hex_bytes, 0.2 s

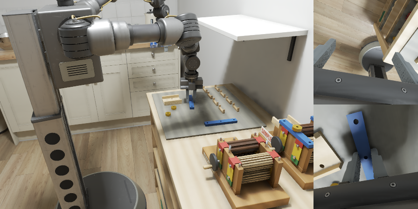R 152 552 1094, 0 100 0, 100 0 -5, 22. L 19 355 1443, 0 100 0, 32 0 -95, 110. Base. Camera 575, -2 46 89, 100 5 0

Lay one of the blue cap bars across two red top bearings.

7F87FE7C1800800800FFF800800800800800800000800800800
